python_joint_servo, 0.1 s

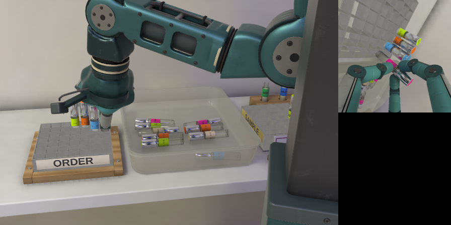R joints -86 10 94 -4 -95 61, 206 428 100, 64 37 -67, 64 22 74, 14, tips 0 -12 150, 14 8 151, -15 9 151. Torso joints 812. Base. Camera -459 135 427, 88 21 -43, 24 -97 1
arm.servo_j([-1.506, 0.180, 1.638, -0.071, -1.666, 1.062])
arm.gripper.move(0.014)
arm.move_thumb(0.000, -0.012, 0.150)
arm.move_index(0.014, 0.008, 0.151)
arm.move_middle(-0.015, 0.009, 0.151)
torso.move(0.812)
base.move(0.000, 0.000, 0.000)

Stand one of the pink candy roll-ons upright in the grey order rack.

arm.servo_j([-1.506, 0.177, 1.632, -0.071, -1.659, 1.063])
arm.gripper.move(0.000)
arm.move_index(0.009, 0.005, 0.149)
arm.move_middle(-0.010, 0.006, 0.149)
